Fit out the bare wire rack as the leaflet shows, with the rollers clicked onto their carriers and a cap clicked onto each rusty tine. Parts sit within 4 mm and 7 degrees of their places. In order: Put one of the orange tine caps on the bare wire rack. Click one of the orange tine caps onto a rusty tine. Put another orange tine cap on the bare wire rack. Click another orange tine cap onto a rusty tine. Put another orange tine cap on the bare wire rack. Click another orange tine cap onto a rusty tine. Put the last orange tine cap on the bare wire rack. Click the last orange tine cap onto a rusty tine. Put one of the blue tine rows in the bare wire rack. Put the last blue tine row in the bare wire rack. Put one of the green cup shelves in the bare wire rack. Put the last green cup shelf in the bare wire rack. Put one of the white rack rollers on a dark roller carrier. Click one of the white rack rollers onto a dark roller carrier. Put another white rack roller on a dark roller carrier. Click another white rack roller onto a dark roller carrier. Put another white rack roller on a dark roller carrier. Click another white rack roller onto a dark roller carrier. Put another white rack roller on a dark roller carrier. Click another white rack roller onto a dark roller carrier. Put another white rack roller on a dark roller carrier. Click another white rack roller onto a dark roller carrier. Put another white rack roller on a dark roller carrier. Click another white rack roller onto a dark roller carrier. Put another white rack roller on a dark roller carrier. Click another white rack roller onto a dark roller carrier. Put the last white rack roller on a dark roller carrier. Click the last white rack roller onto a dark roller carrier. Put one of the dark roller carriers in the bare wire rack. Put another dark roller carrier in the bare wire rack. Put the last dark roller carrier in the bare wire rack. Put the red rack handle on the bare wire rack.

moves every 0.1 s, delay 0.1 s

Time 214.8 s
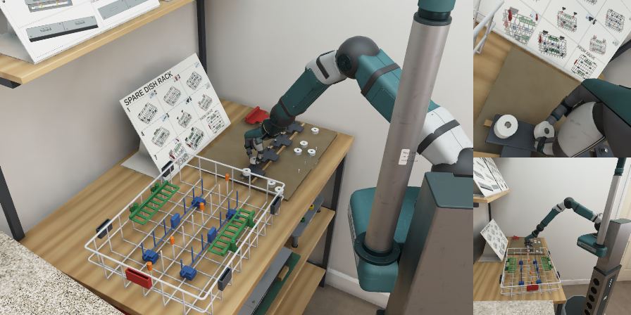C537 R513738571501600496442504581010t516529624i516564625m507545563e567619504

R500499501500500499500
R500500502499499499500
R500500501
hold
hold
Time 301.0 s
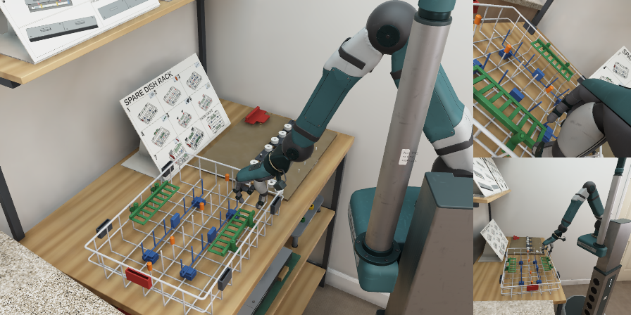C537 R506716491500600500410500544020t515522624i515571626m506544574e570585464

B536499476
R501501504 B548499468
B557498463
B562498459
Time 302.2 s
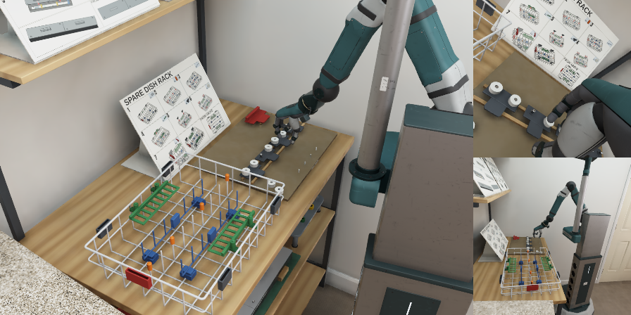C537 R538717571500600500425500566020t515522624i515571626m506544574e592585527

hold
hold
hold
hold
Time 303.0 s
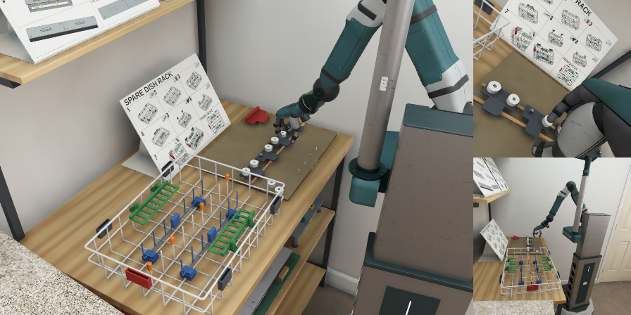C537 R537717570500600500424499565020t515522624i515571626m506544574e591586528

R482530471500492500500
R484531470500492500500
R485529470500492500500
R487525473500493500500
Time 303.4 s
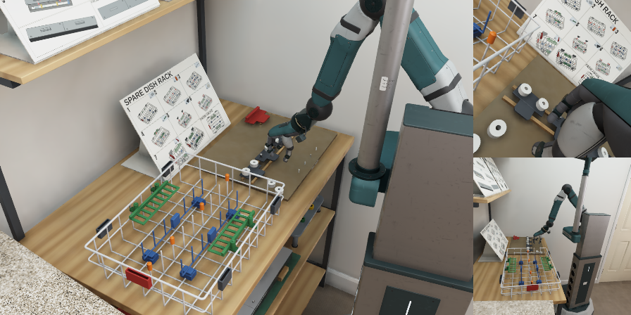C537 R531729559500600500418500557020t515522624i515571626m506544574e580593529

R490520478500494500500
R494512487
hold
hold
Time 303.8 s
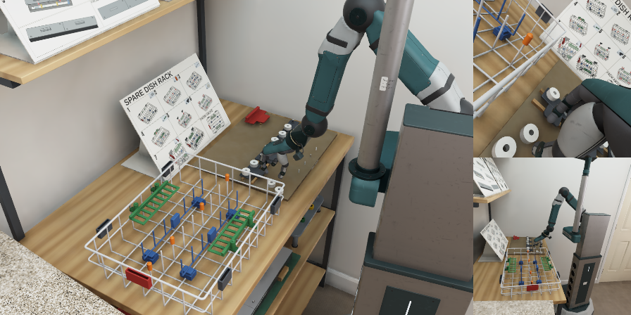C537 R527738551500600500413500550020t515522624i515571626m506544574e573600528

hold
hold
R499507496500499500500
R497514494
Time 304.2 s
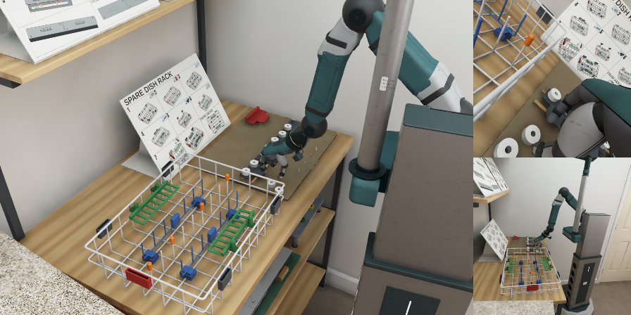C537 R526738550500600500413500550020t515522624i515571626m506544574e572600528

R497518495
R499517498
R500511499500500500500
hold
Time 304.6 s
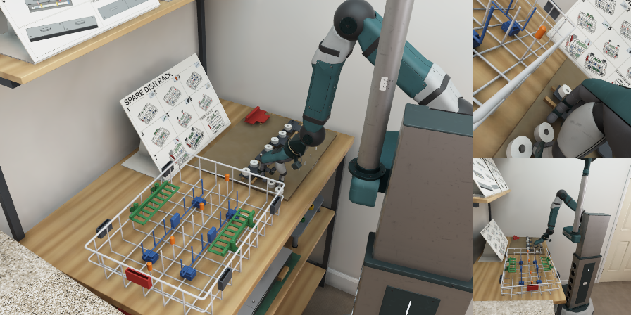C537 R526745549500600500413500549020t515522624i515571626m506544574e568605529

hold
Ri500501500
Rt500505500i500495500
R501500500
Rt500505500i500495500
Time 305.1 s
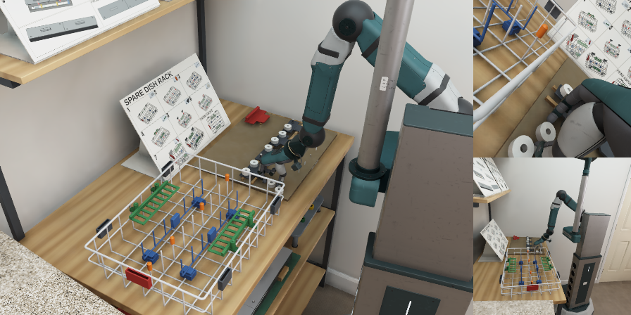C537 R526745549500600500413500549017t515524624i515570626m506544574e568606530

Rt500504500i500494500
Rt500504500i500494500
Rt500501500i500498500
Rt500505499i500494498m500500499
Rt501510497i502489496m500500497
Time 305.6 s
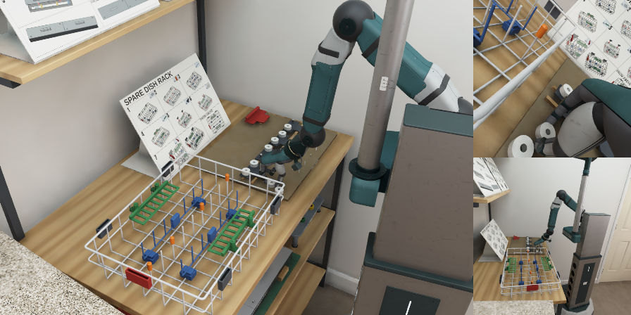C537 R526745549500600500413500549012t515527625i515566626m506544574e568606530

Rt501513496i502487496
Rt500509498i501492498m500500497
Rt500505499i500496499m500500497
Rm500500497
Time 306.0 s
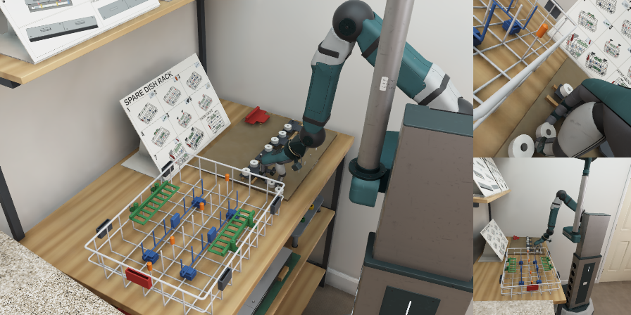C537 R526745549500600500413500549010t515529624i516564625m506544571e568606530

Rm500500497
R500498501m500500497
R500488502
R499478505500501500500
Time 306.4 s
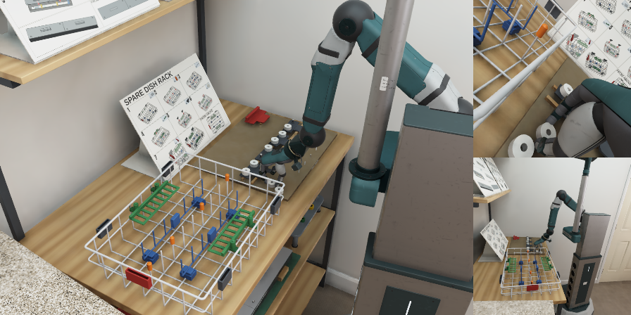C537 R526745549500600500413500549011t515528624i515565625m507544567e568606530

R494477519500503500500
R489482535500506500500
R487488547500508500500
R488489552500509500500
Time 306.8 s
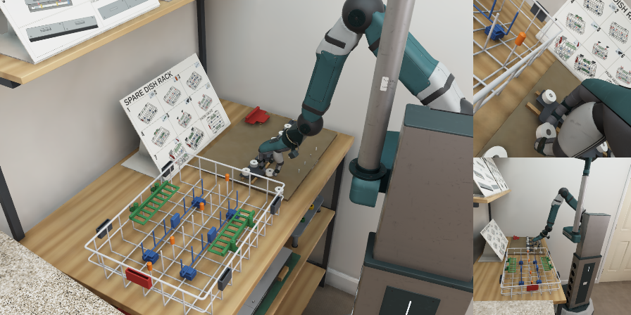C537 R523737556500600500415500552011t515528624i515565625m507544566e573601530

R492490552500508500500i501494499m500500499
R494492550500508500500t501507498i501493498m500501498
R497503538500506500500t501506499i501494499
R499513524t501507498i501493498m500501498
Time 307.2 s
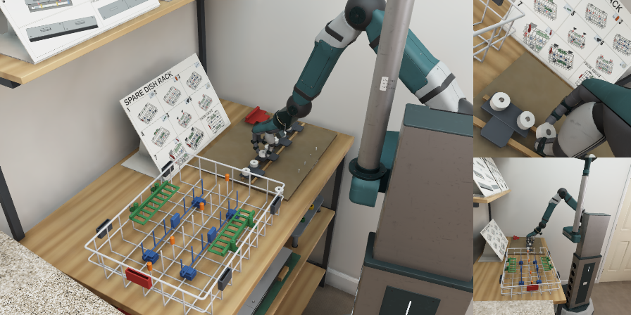C537 R519733576500600499422501562011t515528624i516565625m507544565e576602537

R501512511501501500500t501509498i501492498
R501505504t500505499i500495499
hold
Rm500499501
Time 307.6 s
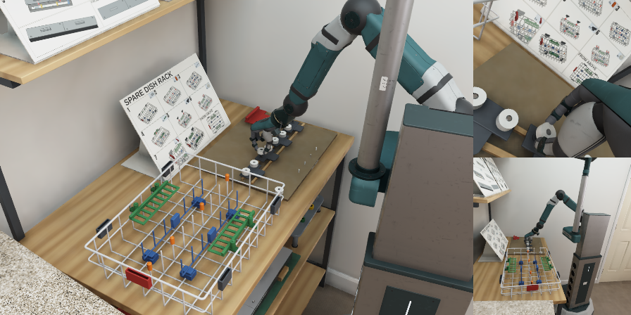C537 R519737583500600499423501564011t515528624i515565625m507545564e575606541

Rt501505499
R500501500
R500503500
R500504500
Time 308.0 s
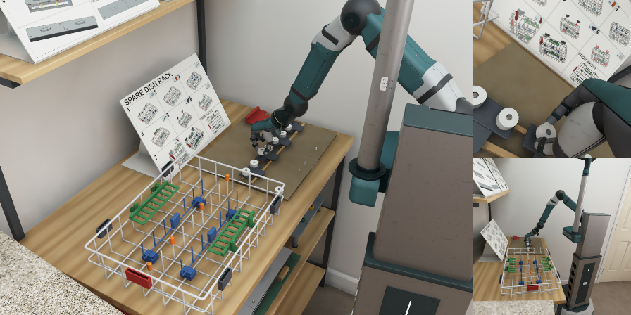C537 R519737583500600500423500564011t515528624i515565626m507544564e575607541

R500504500
R500504500
R500504500
R500504500
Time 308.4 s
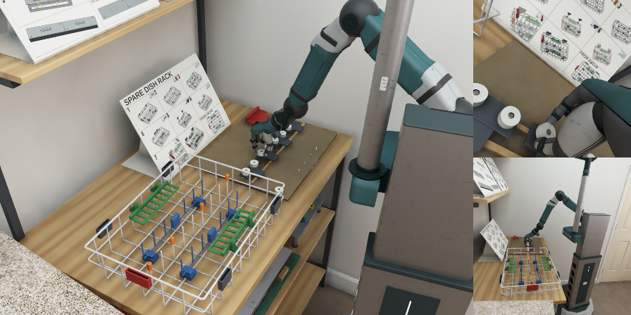C537 R519739583500600500423500564011t516528624i515565626m507544564e574608541

R500504500
hold
hold
hold
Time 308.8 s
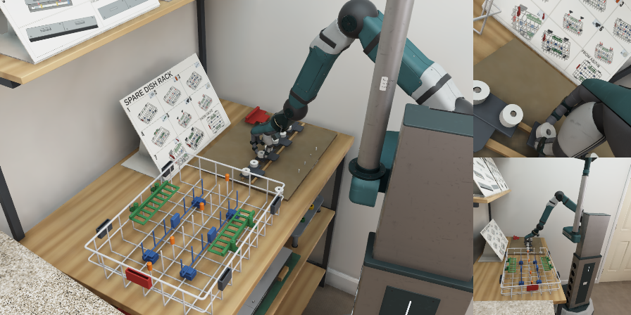C537 R519741583500600500423500564011t515528624i515565626m507544564e574609542

R500501500t500503499i501497499
Rt500501500i500499500
R500500500t500498500i500502500
R500497500t500496500i500504500
R502494500502500502500t500496500i500504500
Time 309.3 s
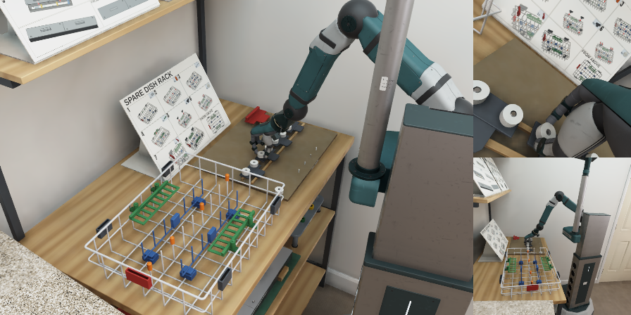C537 R519741583500600500423500564014t515527624i515567626m507544564e573609542

R503491499503500504500t500498500m500500501
R503493499m500499505
R501497500501500501500m500499507
Rm500500506
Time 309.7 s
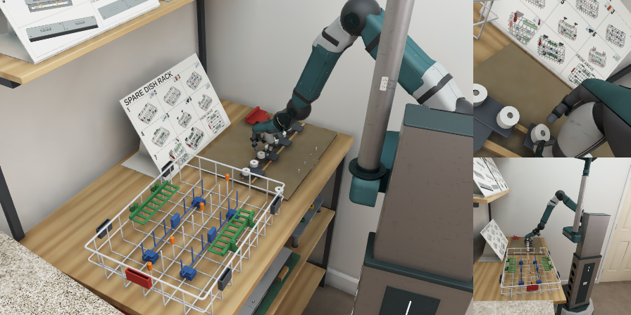C537 R519738583497600503424496564017t515524624i515570626m507543568e575607541

Rm500500505
Rt500506500i500493500
Rt500512500i501487500
Rt500512500
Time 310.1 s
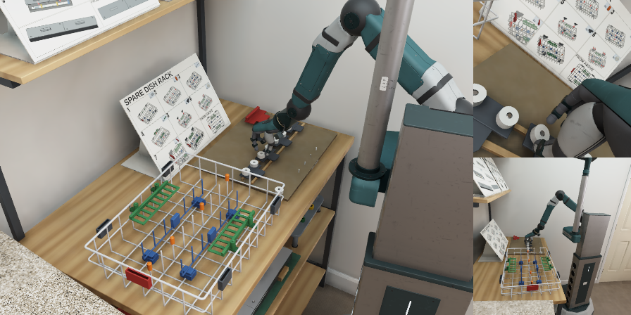C537 R519738583497600503424496564013t515527624i515567626m507543574e575607541

Rt500508498i501490497
Rt500503500i500497500
Rt501507497i502490497m500500499
Rt502519493i504480492m500500497
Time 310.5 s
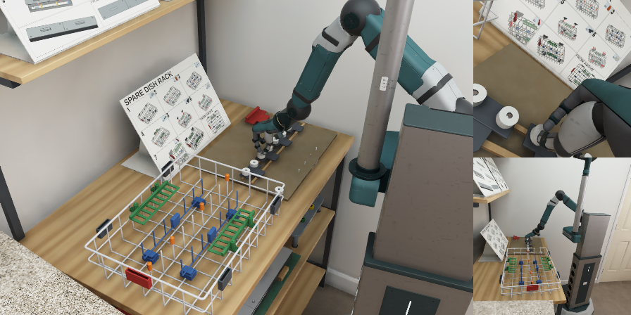C537 R519738583497600503424496564000t515537624i516556625m507543574e575607541

Rt500503499i500497499m499500500
Rt500503499i500498499m500500497
Rt499496502i499507502m500500502
hold
Rt500497501i499504501
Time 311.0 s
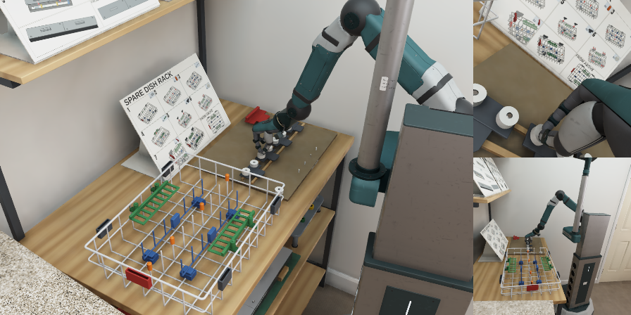C537 R519738583497600503424496564000t515539623i517553624m506543572e575607541

hold
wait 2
R501501500
R500503500
R500505500
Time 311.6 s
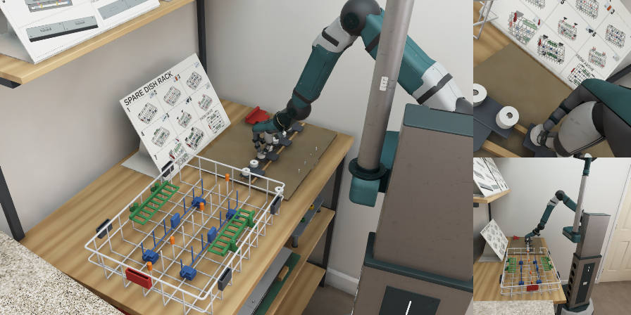C537 R519738583497600503424496564000t515537624i516556625m506543574e575607541

R500506500
R501508499
R501510499
R501512500t500501501i500501501
